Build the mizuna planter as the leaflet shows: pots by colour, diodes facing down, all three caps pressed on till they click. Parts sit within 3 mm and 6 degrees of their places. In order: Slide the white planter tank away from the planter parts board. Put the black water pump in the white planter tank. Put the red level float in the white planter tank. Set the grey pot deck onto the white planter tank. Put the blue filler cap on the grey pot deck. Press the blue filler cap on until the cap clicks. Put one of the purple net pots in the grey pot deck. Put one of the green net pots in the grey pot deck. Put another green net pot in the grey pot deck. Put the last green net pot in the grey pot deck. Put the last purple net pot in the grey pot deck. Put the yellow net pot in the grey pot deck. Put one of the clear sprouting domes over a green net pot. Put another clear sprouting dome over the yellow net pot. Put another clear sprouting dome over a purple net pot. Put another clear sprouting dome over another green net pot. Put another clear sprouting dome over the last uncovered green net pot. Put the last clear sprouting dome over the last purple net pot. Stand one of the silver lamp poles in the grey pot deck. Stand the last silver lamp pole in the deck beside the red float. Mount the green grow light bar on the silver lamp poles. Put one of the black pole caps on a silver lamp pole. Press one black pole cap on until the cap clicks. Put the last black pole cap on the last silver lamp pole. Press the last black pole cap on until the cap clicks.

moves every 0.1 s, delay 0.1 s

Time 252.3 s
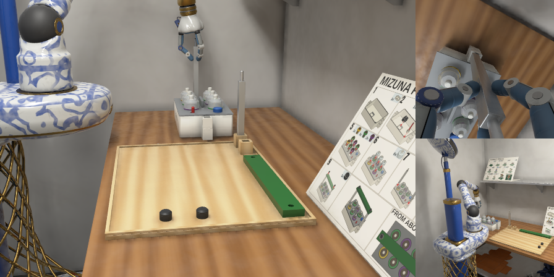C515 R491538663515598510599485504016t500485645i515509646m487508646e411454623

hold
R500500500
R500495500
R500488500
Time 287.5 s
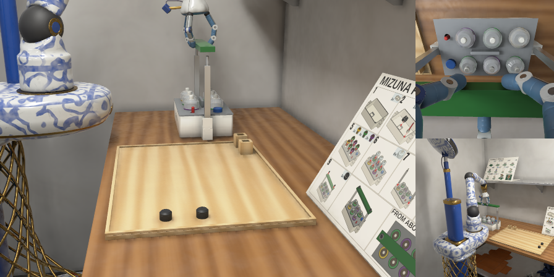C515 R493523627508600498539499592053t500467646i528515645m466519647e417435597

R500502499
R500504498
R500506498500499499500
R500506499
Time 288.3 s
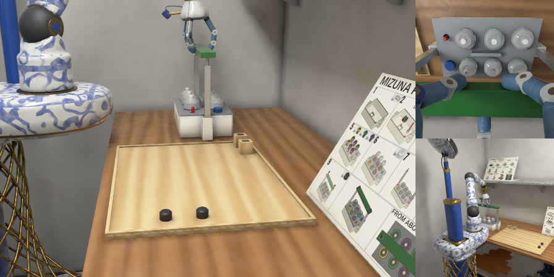C515 R493527626508600498538498592053t500467646i528515645m466519647e417436597

hold
hold
hold
R500504500
R500508500
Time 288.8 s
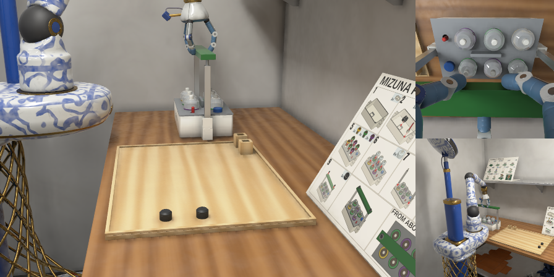C515 R493529626508600498538498592053t500467646i528515645m466519647e418436598

R500509499
R500508499
R500506500
R500504500
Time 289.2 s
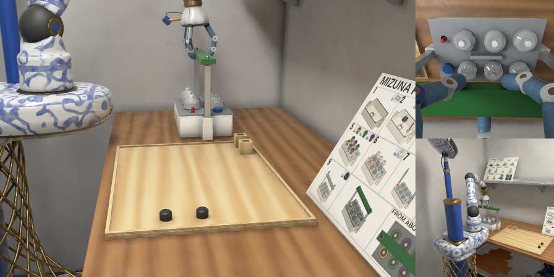C515 R493532626508600498538499592053t500467646i528515645m466519647e419437599

R499502500
hold
hold
hold
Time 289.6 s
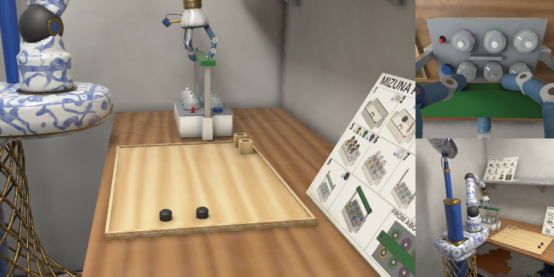C515 R493533626509600498538498592053t500467646i528515645m466519647e419437599

Rt500501500i498501500m505497499
Rt500499500i500500501m501500500
Ri501501500m499500500
Rt500498500i502501500m499500500
Rt500497500i502502500m498501500
Rt500497500i503502500m498501500
Rt500490501i509506501m493504500
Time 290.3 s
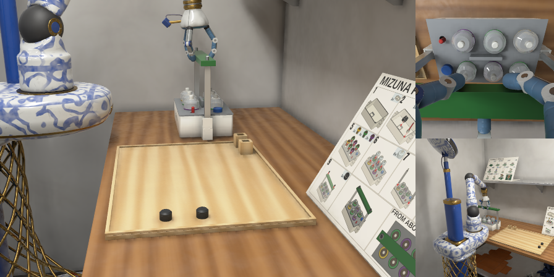C515 R493534626509600498538498592058t500465646i530516645m463520647e419437599

R500500500t500490501i510506501m494504500
Ri508506501m497502500
Rt500496500m501500499
Ri502502500
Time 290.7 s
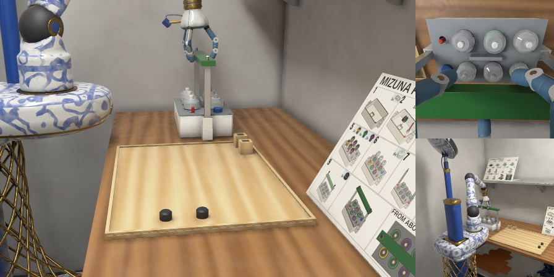C515 R493534626509600498538498592076t500455647i539522647m458524647e419437599

hold
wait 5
R500490499
R500480497
R500472487
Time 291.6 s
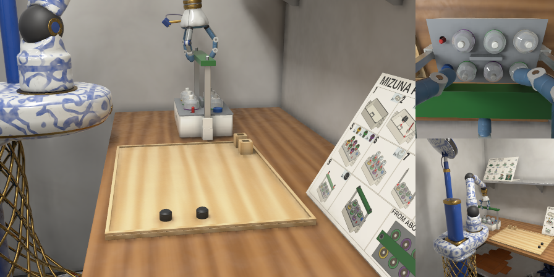C515 R493532626509600498538498592077t500454646i540523646m460523646e419437598

R501470475500500501500
R502475460e492488478
R502485449e493488476
R501494444e495490476
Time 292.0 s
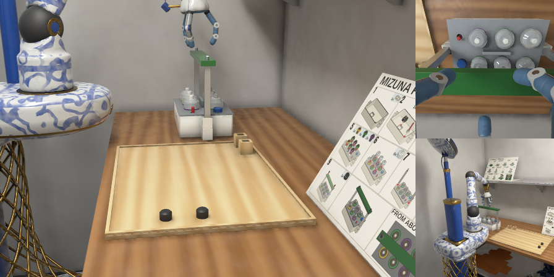C515 R494521616508600499538498592077t500454646i540523646m460523646e416432591

R501499443500501501500
R501503443
R502505443
R502507444499500501500
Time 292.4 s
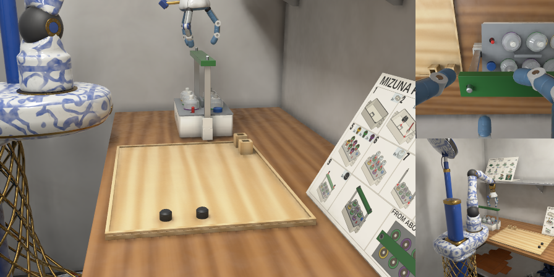C515 R494520592507600499539498592077t500454646i540523646m460523646e414428580

R501509445
R501511445499501501500
R502511444
R502512444499501501500e516505495
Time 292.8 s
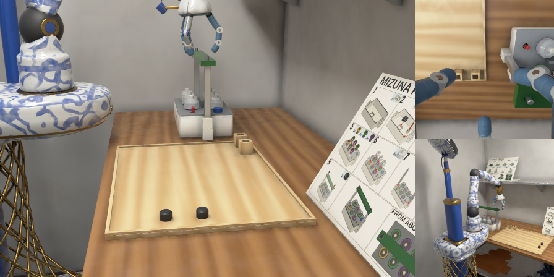C515 R495524568506600499539498592077t500454646i540523646m460523646e417428574

R501513445e519506495
R501514446500500501500e522507493
R502515446
R502516446
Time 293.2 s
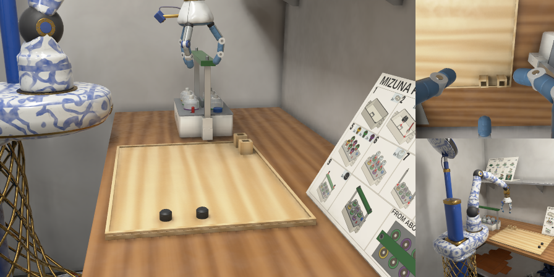C515 R495529544504600500539498592077t500454646i540523646m460523646e425430571

R502516446499501500500
R501517446499501501500
R501518446
R502518446499501500500
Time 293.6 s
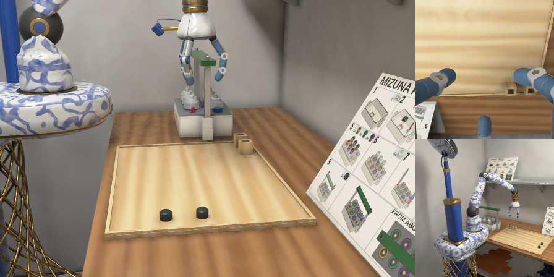C515 R496537521503600500540499592077t500454646i540523646m460523646e436436564

R502519447499501500500e526521475
R501520448e525523473
R501521448
R502521448499500500500
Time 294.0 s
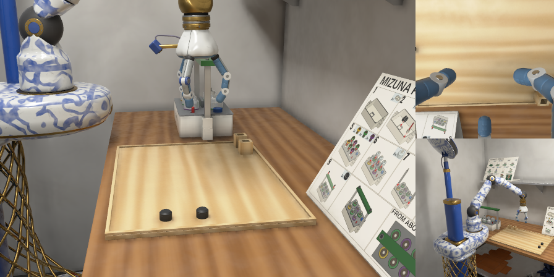C515 R497545498502600500541499591077t500454646i540523646m460523646e448445552

R502523448
R502524450500501500500
R502525450
R502528451499500500500e511538464
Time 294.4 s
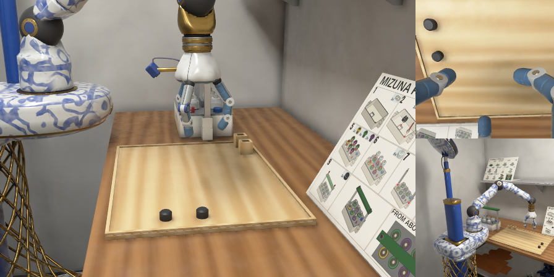C515 R497555476501600501541499591077t500454646i540523646m460523646e455457536

R502530453e509541465
R502531460499501500500
R502531467
R502527478
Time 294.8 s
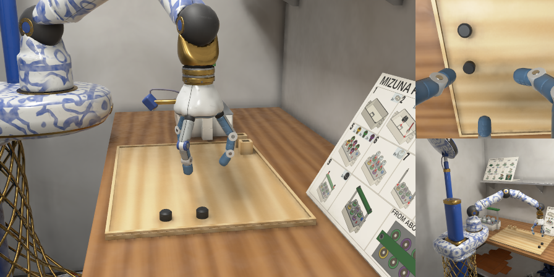C515 R498568456500600501541499591077t500454646i540523646m460523646e458474520

R502521488
R502511496
hold
hold
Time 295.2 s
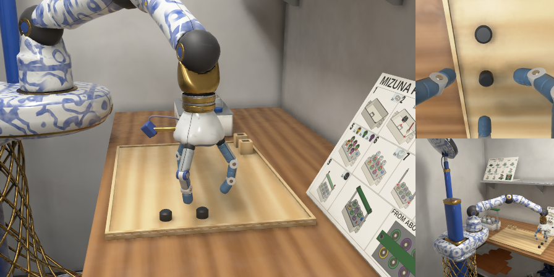C515 R498577450500600501542500591077t500454646i540523646m460523646e458484514

hold
hold
hold
R500502500t500506500i495497500m505497500
R501504501t500511500i490494500m510495500
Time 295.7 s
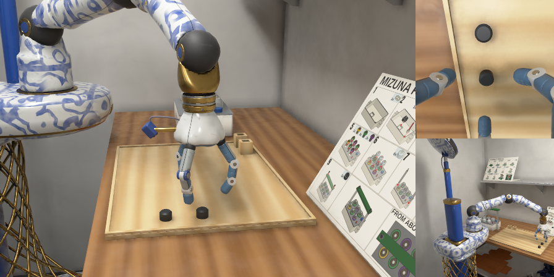C515 R498577450500600500542500591077t500454646i540523646m460523646e458483514

R502506501t500512500i490494500m510494500
R502508501t500511500i490494500m510494500
R501512501499499499500t500503499i496498499m504498499
R501515501t500501500i499499500m501500500
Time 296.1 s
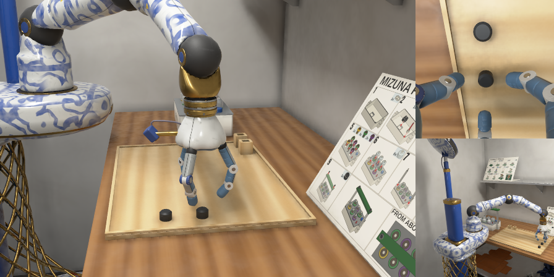C515 R499579450500600500542500591054t500466647i531518647m470517646e458485514

R501515501t500501500i499500500m501500500
R500514500t500505499i495497499m504497499
R500511500t500501500i499499500m501499500
R500507500t500501500i498499500m501499500
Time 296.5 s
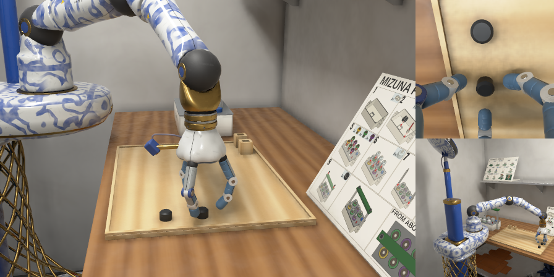C515 R499586450501600499541500591048t500468646i528516646m472516646e459488513

R500504500t500503499i495497499m505498499
Rt500500501i499500500m500500501
Rt500503499i495497499m505497499
Rt500499501i502501501m498501501
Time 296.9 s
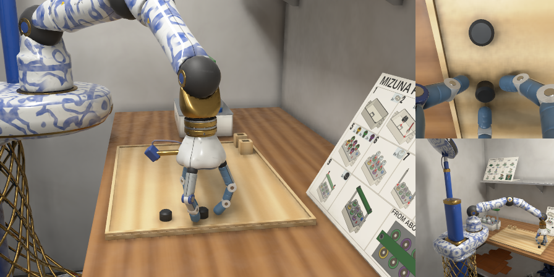C515 R499588450501600499541500591041t500471646i524514646m476514645e459489513

Rt500502501i500500501m501499501
Rt500503501i498499501m502499501
Rt500504500
Rt500506500i496498500m505497500
Rt500505500i496498500m505497500
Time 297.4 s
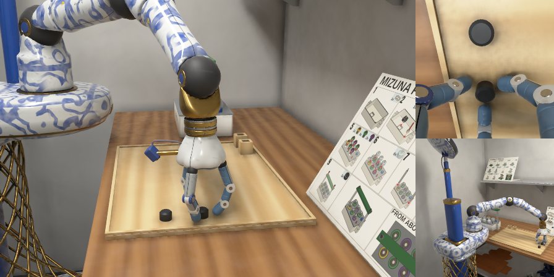C515 R499588450501600499541500591036t500474647i522513647m477513647e459489513

Rt500505500i496498500
Rt500505500i496497500m505497500
Rt500505500i496497500m505497500
Rt500505500i496497500m505497500
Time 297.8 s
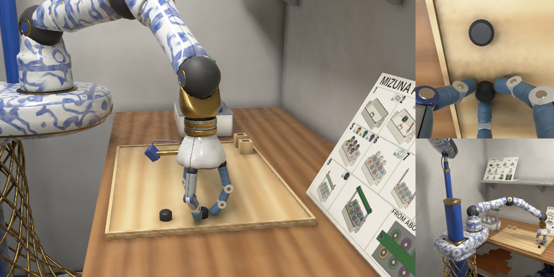C515 R499588450501600499541500591024t500480647i518510647m483510647e459489513

Rt500505500i495498500m505497500
Rt500503499i496498498m504498498
Rt500507496i491495495m510495494
Rt500511494i486492492m515492491
Ri486492492
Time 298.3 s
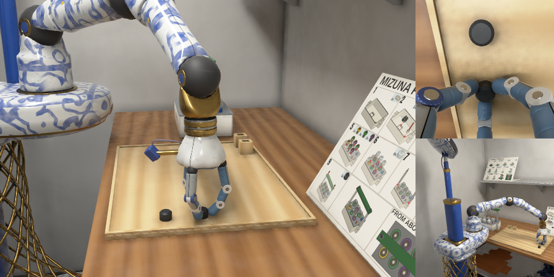C515 R499588450501600499541500591020t500483647i516509647m485509647e459489513

Rm513492493
hold
Ri487494493
hold
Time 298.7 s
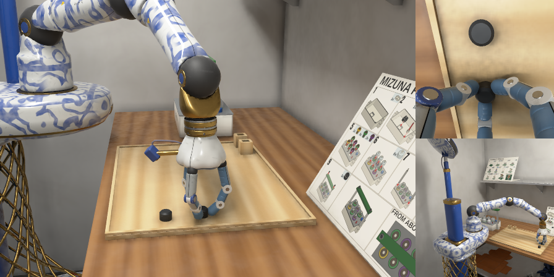C515 R499588450501600499541500591018t500484646i515508646m485509646e459489513

hold
R500492501
R499483503
R498476512
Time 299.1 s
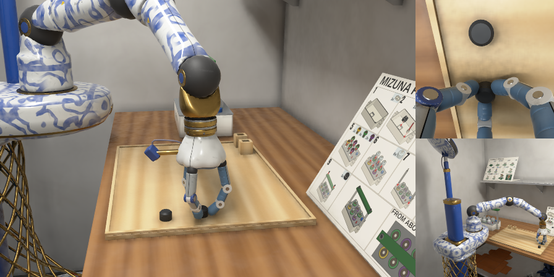C515 R499587450501600499541500591018t500484646i515508646m485509646e459488513

R496473522e503469523
R495471534
R494471543
R493473548
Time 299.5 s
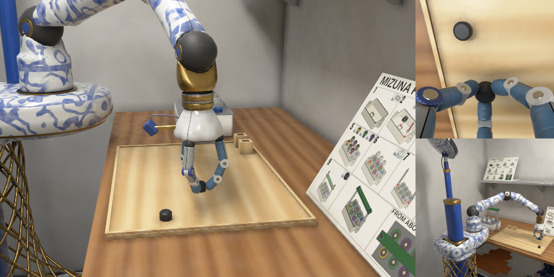C515 R498576459502600499541500591018t500484646i515508646m485509646e460475522

R493475549
R493476550
R492477550e489469538
R493479551e488472538
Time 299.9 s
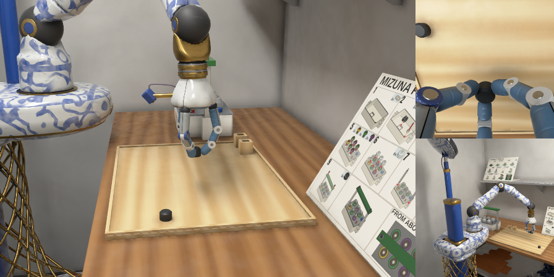C515 R495565480502600498541501591018t500484646i515508646m485508646e456458538

R494480551e485474536
R493480551e481476534
R493480551
R494481552501500501500
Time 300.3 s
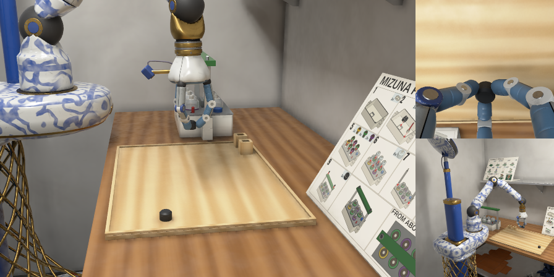C515 R492556501502600498541501591018t500484646i515508646m485508646e449446554

R494482552
R494482552
R494482552e474485525
R494483553501500501500
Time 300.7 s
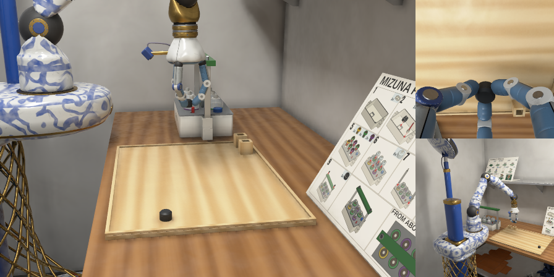C515 R489548523502600498541501591018t500484646i515508646m485508646e437436565

R494483553
R495483552501500501500
R495484552
R495485553
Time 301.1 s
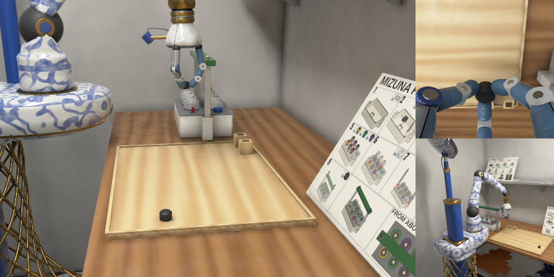C515 R486541546501600499541501591018t500484646i515508646m485508646e425431573

R495484553e479494509
R495484553501500501500e482496509
R496485553
R496486552
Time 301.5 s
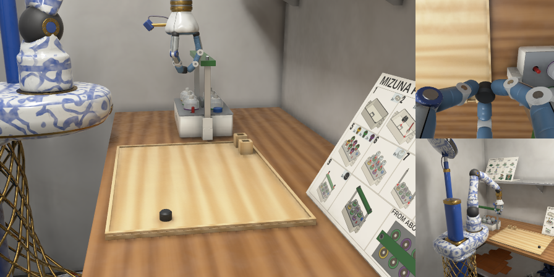C515 R484534568501600498541501591018t500484646i515508646m485508646e415428577

R496486552
R497486553i488494494m514492492
R497486553
R497487553
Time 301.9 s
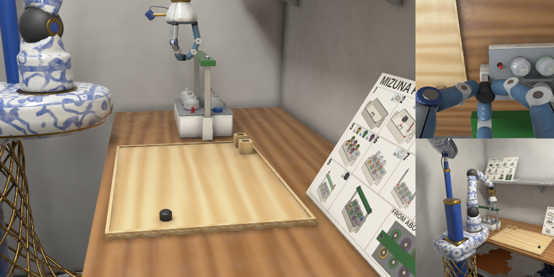C515 R483528591501600498541501591018t500484646i515508646m485508646e411427580

R498487553e499506520
R499488553e500508523
R499488554e502509524
R500489554e504510524
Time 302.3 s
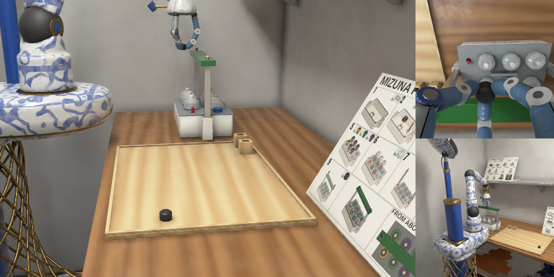C515 R482523614500600498541501591018t500484646i515508646m485508646e410430588

R501490554e505513526
R502491553e507516527
R504492553e509519528
R507494553e513522529
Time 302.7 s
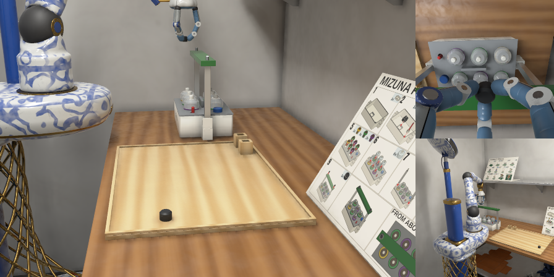C515 R482518637500600498541502591018t500484646i515508646m485508646e413435600

R510496551502500500500e517526529
R513500541
R515503529501500500500
R515505518
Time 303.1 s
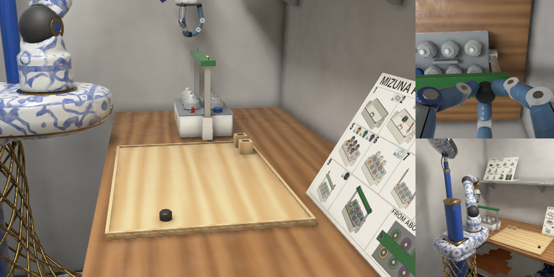C515 R485516656500600499541501591018t500484646i515508646m485508646e419446612

R513506509
R507504503
hold
hold
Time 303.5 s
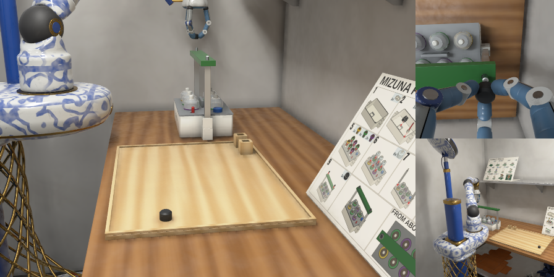C515 R491519663500600499541501591018t500484646i515508646m485508646e425453615

hold
R501505499
R502512499
R502515499
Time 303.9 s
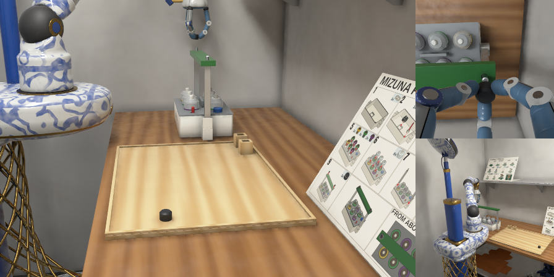C515 R491520663500600499541501591018t500484646i515508646m485508646e425453615

R501515499
R500513499
R500510499
R500507500
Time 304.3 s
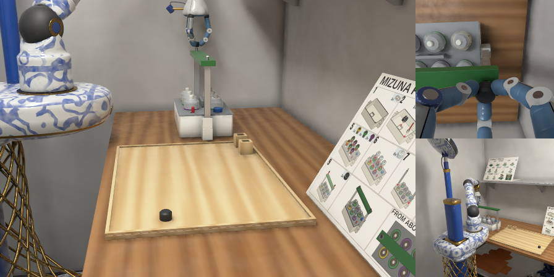C515 R491526663500600499541501591018t500484646i515508646m485508646e425454616

R500507500
Rt500510495i487495494m512493494
hold
hold
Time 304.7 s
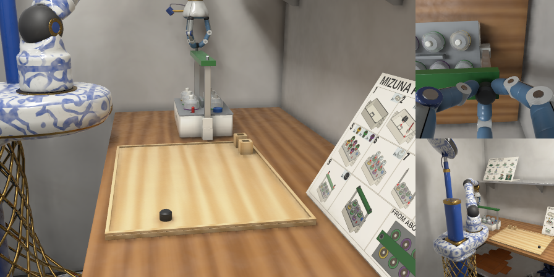C515 R491527663500600500541500591017t500484646i516508646m487508645e425454616

R500501500
R500495500
R501488500
R500481500t500508496i489496495m510494494
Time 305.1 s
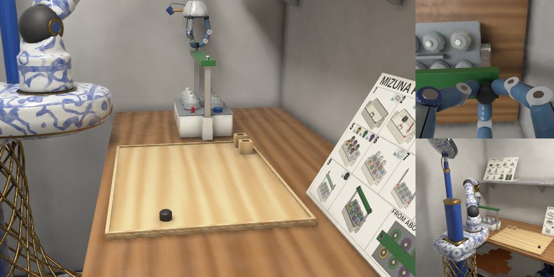C515 R491526663500600499541500591018t500484646i516509646m486508646e425454616

R500479500
R500482500i489495495
R500490499m512493495
R500497499
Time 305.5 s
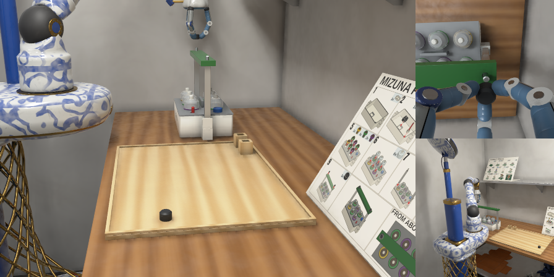C515 R491518663500600500541500591018t500484645i515510646m485509646e426452615

hold
hold
R500507500
R500514500i489494495m513493493
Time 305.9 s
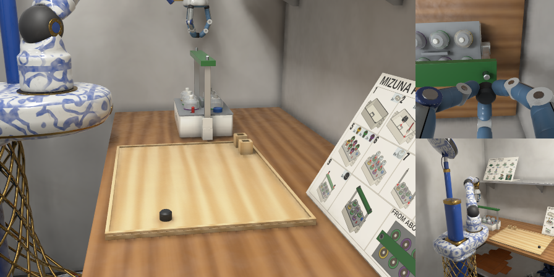C515 R491518663500600499541501591018t500484645i515510646m485509647e426452615

R500517500
R500517500t500508496i488493494m514493492
R500515500t500509496
R500512500
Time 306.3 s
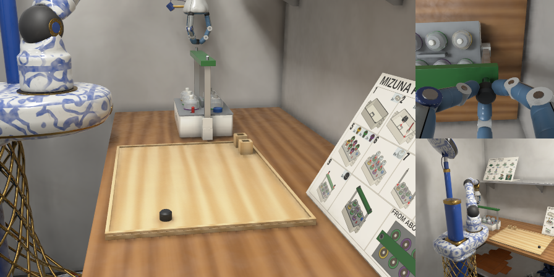C515 R491524663500600499541501591018t500484646i516509646m485509646e426453615

R500508500m513493493
R500506500
hold
hold
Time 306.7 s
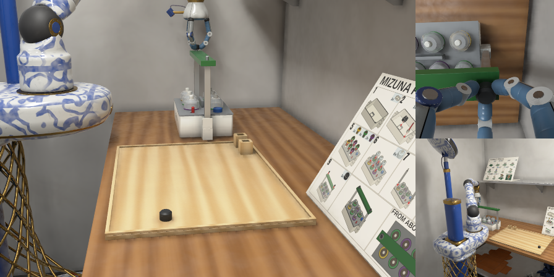C515 R491529663500600499541501591018t500484646i516509646m486509646e426454616

R500500499
hold
hold
R500499500t500507497i490495496m510495495e498501503
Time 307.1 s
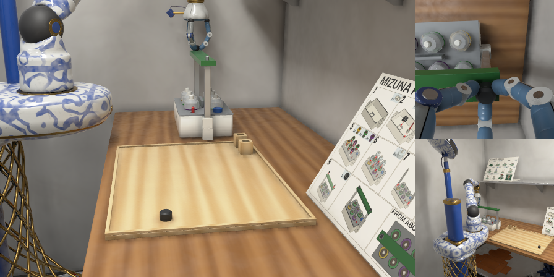C515 R491529663500600499541501591018t500484646i516509646m486509646e426454616

R500498500t500502499i497498499m503498499
Rt500499500i501500500m499500500
R500499500t500499500i501501500m499500500
R500498500t500498500i501501500m499501500
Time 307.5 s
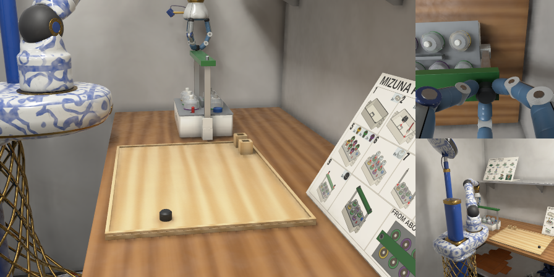C515 R491528663500600499541501591021t500483646i517509647m484509647e425454617

R500496500t500498500i502501500m498501500
R500492499t500494500i505503500m495503500
R500488499t500494501m494503500
R500489499t500495501i503502500
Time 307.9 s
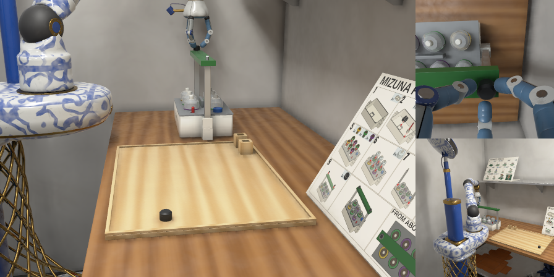C515 R491526663500600499541501591028t500479646i520511647m481511647e425454616

R500492500t500497500
Rt500498500
hold
hold
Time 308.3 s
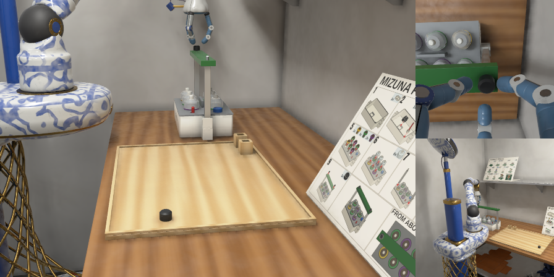C515 R491523663500600499541501591035t500474647i522513647m478513647e425453616

Rt500503500i497499500m503498500
Rt500505500i496498500m505497500
Ri496498500
Rt500505500i496497500m505497500
Rt500505500i496497500m505497500
Rt500505500i496497500m505497500
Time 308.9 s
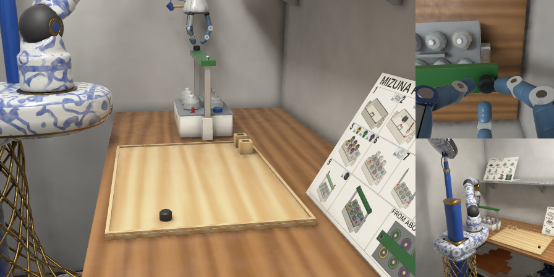C515 R491523663500600499541501591025t500479646i518511647m482510647e425453616

Rt500505500i495497500m505497500
Rt500505500i495498500m505497500
Rt500505500i495498500m505497500
Rt500505500i495497500m505497500
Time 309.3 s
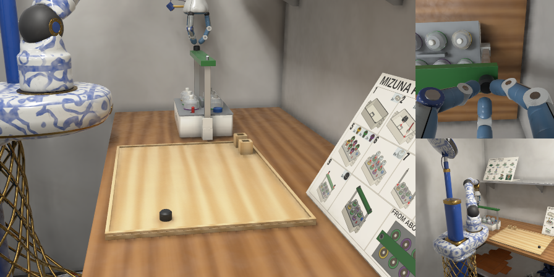C515 R491523663500600499541501591013t500486647i513507647m488507647e425453616

Rt500505500i495497500m505497500
Rt500505500i495497500m505497500
Rt500505500i495497499m505497499
Rt500502499i497498498m503498498
